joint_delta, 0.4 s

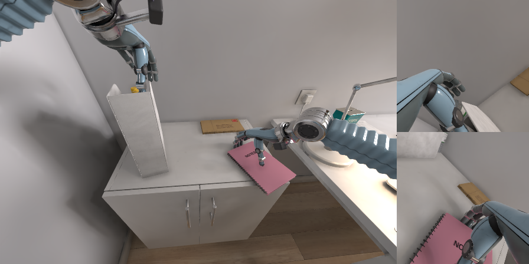R joints 40 80 -21 116 74 -58 22, 563 -237 778, -19 0 -98, 90 39 -17, 108, tips 16 23 126, 25 155 127, 6 156 127, -11 156 122, -28 156 103. L joints 109 67 -49 113 71 -97 66, 594 105 1055, 0 0 -100, -100 0 0, 108, tips 16 -23 126, 25 -155 127, 6 -155 127, -11 -156 122, -28 -156 103. Torso joints 208. Camera 205 -7 1174, 79 -6 -61, -8 -100 0

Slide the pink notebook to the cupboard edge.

R485511507512536503465500i500499500m501497501 L500500500500499500500500
